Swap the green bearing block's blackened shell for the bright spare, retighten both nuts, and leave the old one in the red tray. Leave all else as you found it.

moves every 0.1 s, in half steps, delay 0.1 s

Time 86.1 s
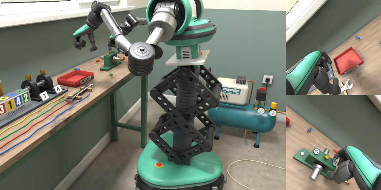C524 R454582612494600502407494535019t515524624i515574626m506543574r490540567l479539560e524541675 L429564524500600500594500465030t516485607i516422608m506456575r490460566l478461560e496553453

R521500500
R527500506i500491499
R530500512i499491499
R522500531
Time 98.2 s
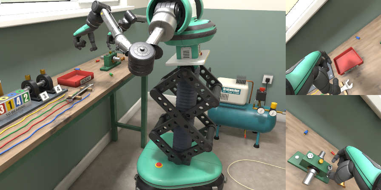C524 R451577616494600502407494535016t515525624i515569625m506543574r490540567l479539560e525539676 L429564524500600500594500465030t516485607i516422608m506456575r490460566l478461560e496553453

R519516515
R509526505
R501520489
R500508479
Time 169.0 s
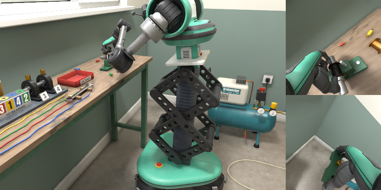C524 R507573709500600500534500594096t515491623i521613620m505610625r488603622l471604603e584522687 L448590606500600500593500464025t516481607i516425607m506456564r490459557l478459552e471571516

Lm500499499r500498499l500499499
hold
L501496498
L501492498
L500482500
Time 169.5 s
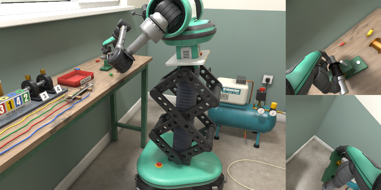C524 R507573709500600500534500594096t515491623i521613620m505610625r488603622l471604603e584522687 L448590606500600500593500464025t517481606i516425607m506454563r490457556l478458551e471571516

L502468501
L500456496500502500500
L494448485500508500500
L481454464500520500500
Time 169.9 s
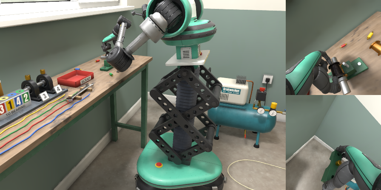C524 R507573709500600500534500594096t515491623i521613620m505610625r488603622l471604603e584522687 L448585606500600500593500464025t517481607i516426607m506454563r490457556l478458551e470569517

L467472436500538500500
L453488412500552500500e492480379
L447496402500558500500e503470364
L447502399500562500500
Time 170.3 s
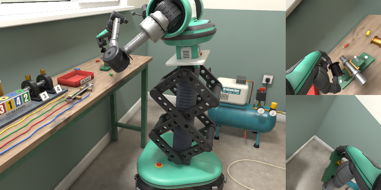C524 R507573709500600500534500594096t515491623i521613620m505610625r488603622l471604603e584522687 L441578594500600500582500442025t517481607i516426607m506454563r490457556l478458551e468566502

L448506400500566500500
L448512400500568500500
L447518402500570500500
L446522403500572500500
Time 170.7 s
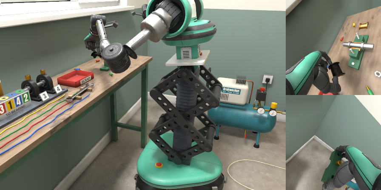C524 R508573709500600500534500594096t515491623i521613620m505610625r488603622l471604603e584522687 L430580573500600500547500411025t517481607i516426607m506454563r490457556l478458551e472558477

L446524403501574498500
L446524403501574498500
L448522404500574500500
L456518418502564501500
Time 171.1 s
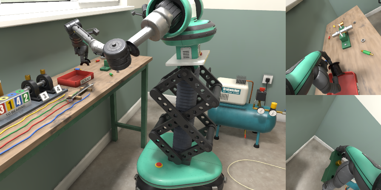C524 R507573709500600500534500594096t515491623i521613620m505610625r488603622l471604603e584522687 L417586549500600500490500401025t517481607i516426607m506454563r490457556l478458551e472552472

L469514441500548500500
L483508465499530502500
hold
hold
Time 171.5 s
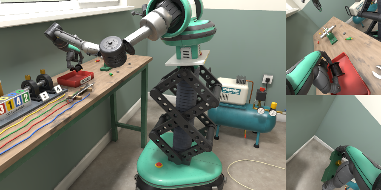C524 R507573709500600500534500594096t515491623i521613620m505610625r488603622l471604603e584522687 L411589539500600501462501408025t517481607i516426607m506454563r490457556l478458551e469551476

L502498501498500499500
hold
Rt499522502i499474506m499480502
L502506501t499494498i501506499
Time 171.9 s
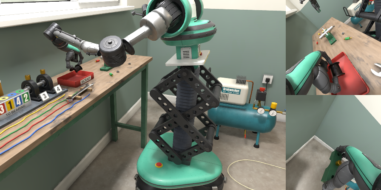C524 R507573709500600500534500594096t515491623i521613620m505610625r488603622l471604603e584522687 L411589538500600500460500408025t517481607i516426607m506454563r490457556l478458551e468551476

L501518503500502500500
L501534503
L501550503500502500500
L501554503
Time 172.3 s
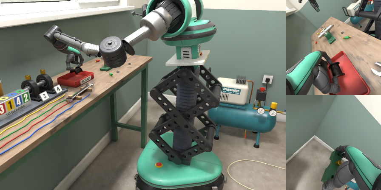C524 R507573709500600500534500594096t515491623i521613620m505611625r488603622l471604603e584522687 L411593539500600500460500409025t516480607i517425608m506454563r490457556l478458551e469553477

L499546502
L500530500
L501518498
L501508498
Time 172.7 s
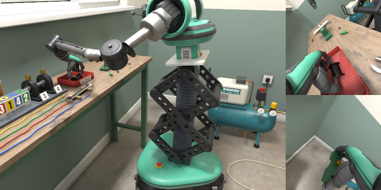C524 R507573709500600500534500594096t515491623i521613620m505611625r488603622l471604603e584522687 L411603540500600500459500409025t516480606i517425608m506454563r490457556l478458551e469556479

hold
hold
Lt500496500i500506499
L501498498t500499500i500502500
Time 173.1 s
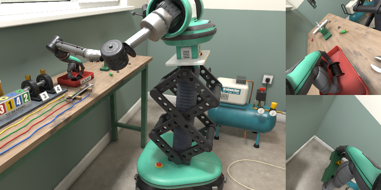C524 R508573709500600500534500594096t515491623i521613620m505611625r488603622l471604603e584522687 L411603540500600500459500409025t516480606i517425608m506454563r490457556l478458551e470556479

L501482498t500501500i500499500
L501462498t499501500
L501434498t500502500i500497499m500500501
L501416498t500503501m500501505r500501502l500501501
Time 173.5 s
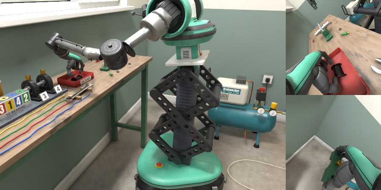C524 R507573709500600500534500594096t515491623i521613620m505611625r488603622l471604603e584522687 L411598540500600500459500409026t515481606i516424608m506454563r490457556l478458551e469555478

L503408499t501503501m500501506r500502506l501502505
L506412506500498500500m500500506r500502504l501503505
L515430527500486500500m500500506r500503504l501501506
L525454553500474500500t500501500m500501505r500501505
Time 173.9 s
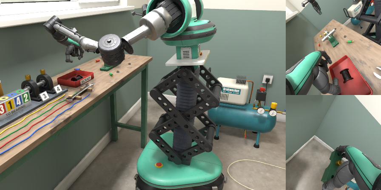C524 R507573709500600500534500594096t515491623i521613620m505611625r488603622l471604603e584522687 L411579541500600500461500408030t516484607i516421608m506455570r490459560l479461555e467550477

L537480581500462500500e505506496
L544494598501452498500r500499503l500500502
L549500605501448498500m500500501
L549500605500446500500r500500501
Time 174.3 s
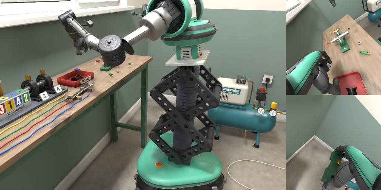C524 R507573709500600500534500594096t515491623i521613620m505611625r488603622l471604603e584522687 L419575559500600499489499401030t516484607i516421608m506456574r490460565l479460559e468551477

L549500605502446501500
L548500607502446501500
L550500608502446501500
L548500607502446501500
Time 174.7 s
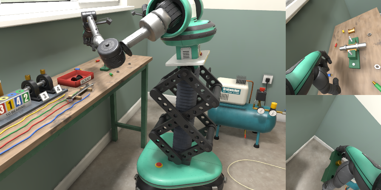C524 R507573709500600500534500594096t515491623i521613620m505611625r488603622l471604603e584522687 L431576584500600499532499405030t516484607i516421608m506456574r490460566l479461559e465556488

L548500607502448501500
L548500607503448499500
L548498607503446499500
L546500606500446500500
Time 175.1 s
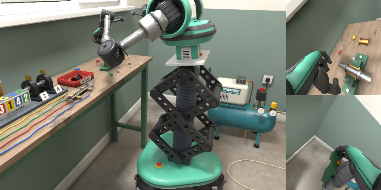C524 R507573709500600500534500594096t515491623i521613620m505611625r488603622l471604603e584522687 L439576604501600500561500421030t516484607i516421608m506456574r490460566l479461559e463560504

L549500605500446500500
L549500605500448500500e510474629
L547506600500452500500e518466620
L541518591499460502500e524464605
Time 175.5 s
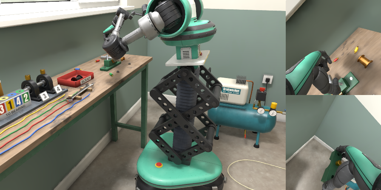C524 R507573709500600500534500594096t515491623i521613620m505611625r488603622l471604603e584522687 L449576627501600500586499450030t516484607i516421608m506456574r490460566l479461559e464559531

L535540577500474500500e518464574
L528558561502488501500e506462547
L523570549e502464533
L521572544e505468532
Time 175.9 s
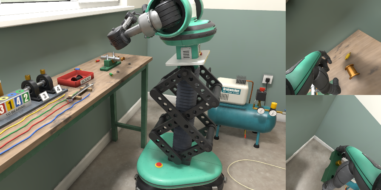C524 R508573709500600500534500594096t515491623i521613620m505611625r488603622l471604603e584522687 L456585643500600499594500465030t516484607i516421608m506456574r490460566l479461559e467551549

L515556534e508476527
L511538522e508490518
L506518510
hold
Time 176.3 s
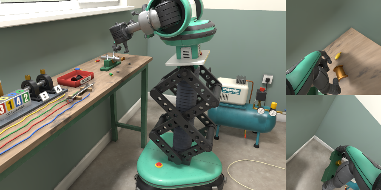C524 R507573709500600500534500594096t515491623i521613620m505611625r488603622l471604603e584522687 L459596649500600500593500464030t516484607i516421608m506456574r490460566l479461559e469546555

hold
hold
L500508496
L498520492
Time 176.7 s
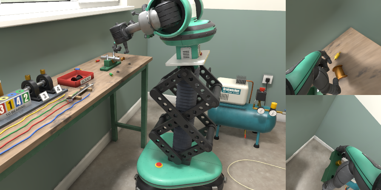C524 R507573709500600500534500594096t515491623i521613620m505611625r488603622l471604603e584522687 L459596649500600500593500464030t516484607i516421608m506456574r490460566l479461559e469546555

L498528492
L498528495
L499524497
L499516497
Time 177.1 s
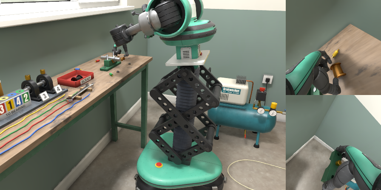C524 R507573709500600500534500594096t515491623i521613620m505611625r488603622l471604603e584522687 L459602648500600500593500464030t516484607i516421608m506456574r490460566l479461559e470548554

L501506498
hold
hold
Lt500495499i500505500
hold
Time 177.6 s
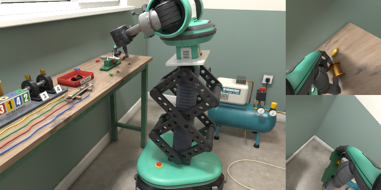C524 R507573709500600500534500594096t515491623i521613620m505611625r488603622l471604603e584522687 L459604648500600500593500464030t516484607i516422608m506456574r490460566l479461559e470549554

Lt501495500i501505500
Lt501500500i500501499
Lt500498500i500503499m500500499r500500499l500500499
Lt500495499i501506498m500500497r500500497l500500497
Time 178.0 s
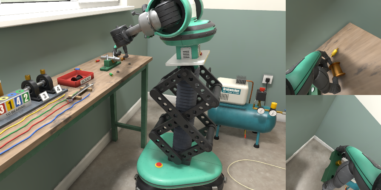C524 R507573709500600500534500594096t515491623i521613620m505611625r488603622l471604603e584522687 L459604648500600500593500464026t516482607i516425608m506456574r490460566l479461559e470549554

Lt500494498l501500497
Lt500493498i501506498m500500497r500500497
Lm500500497r500500497l501499498
Lm500500497l500500498
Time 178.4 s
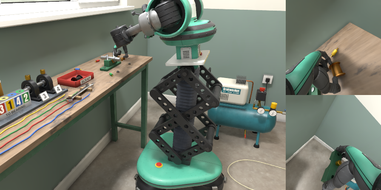C524 R507573709500600500534500594096t515491623i521613620m505611625r488603622l471604603e584522687 L459604648500600500593500464024t516480606i517425607m506456571r490460562l479460556e470549554

Lm500500497r500500497l500500498
L500496500t501494499m500500497r500500497l500500498
L500494500
L501482498m500500497r500499498l500499498
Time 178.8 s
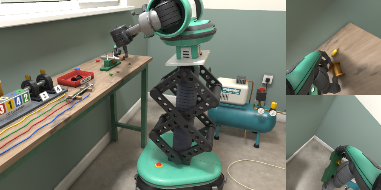C524 R507573709500600500534500594096t515491623i521613620m505611625r488603622l471604603e584522687 L459604648500600500593500464024t516480607i517425607m506456567r490460559l479460554e470549554

L501466498
L499448497
L501430494m500499498r499499499l500499499e479458500
L501424482e469446490
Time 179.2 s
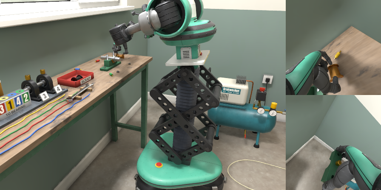C524 R507573709500600500534500594096t515491623i521613620m505611625r488603622l471604603e584522687 L459594648500600500593500464024t517480607i517425607m506456564r490459557l478459552e468545553

L498426462e460442473
L495434440t500494498r500498499e456452452
L492444420e456468434
L486460410e461484423
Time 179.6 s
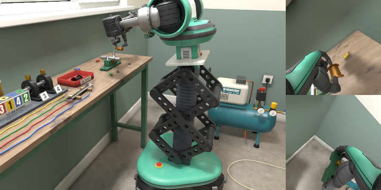C524 R507573709500600500534500594096t515491623i521613620m505611625r488603622l471604603e584522687 L458581639500600501593500464025t517480607i517425607m506455563r490458556l478458551e461536548

L480474409e465492419
L474486412e472498418
L470494414e478500417
L471502422e485502421
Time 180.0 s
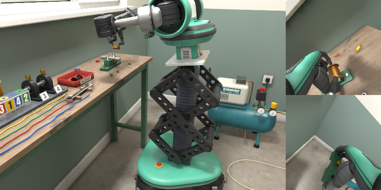C524 R507573709500600500534500594096t515491623i521613620m505611625r488603622l471604603e584522687 L453577621500600501593500464025t517480607i517425607m506455563r490457556l478458551e454534531

L473510430e492504429
L480518445
L487528465
L494530483
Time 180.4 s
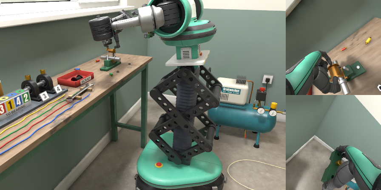C524 R507573709500600500534500594096t515491623i521613620m505611625r488603622l471604603e584522687 L448580608500600500593500464025t517480607i517425607m506455563r490457556l478458551e452535515

L498522492
L500512496
hold
hold
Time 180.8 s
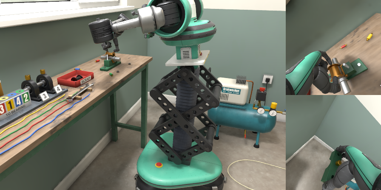C524 R507573709500600500534500594096t515491623i521613620m505611625r488603622l471604603e584522687 L448584606501600500593500464025t517480607i517425607m506455563r490457556l478458551e452537513

hold
L503496506499502502500
L505496512
L504502509500502500500
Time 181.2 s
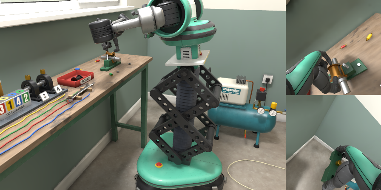C524 R507573709500600500534500594096t515491623i521613620m505611625r488603622l471604603e584522687 L448584607500600500593500464025t517480607i517425607m506455563r490457556l478458551e452537514

L503508506500502500500
L501514498
L498514492
L495512488
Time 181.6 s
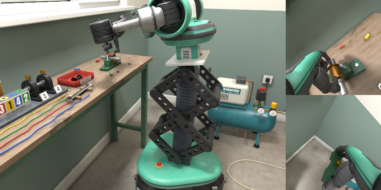C524 R507573709500600500534500594096t515491623i521613620m505611625r488603622l471604603e584522687 L448586608500600499593500463025t517480607i517425607m506455563r490457556l478458551e452538515

L497512489
L499510490
L498506492
L498502495
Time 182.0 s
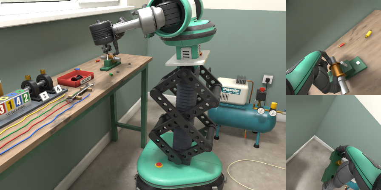C524 R507573709500600500534500594096t515491623i521613620m505611625r488603622l471604603e584522687 L448589606500600499593500463025t517480607i517425607m506455563r490457556l478458551e453539512

hold
hold
Lt499495498i501505499
L501496498t500498500i500502500
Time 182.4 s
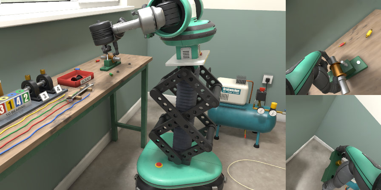C524 R507573709500600500534500594096t515491623i521613620m505611625r488603622l471604603e584522687 L447589605500600499593500463025t517480607i517425607m506455563r490457556l478458551e453539512

L501486498t500501500i500499500
L499476497t500502500e497484498
L498466487t500504501i500496500m500500502r500501501l500501501e495478488
L495462472i499497500m500501506r500500503l500500503
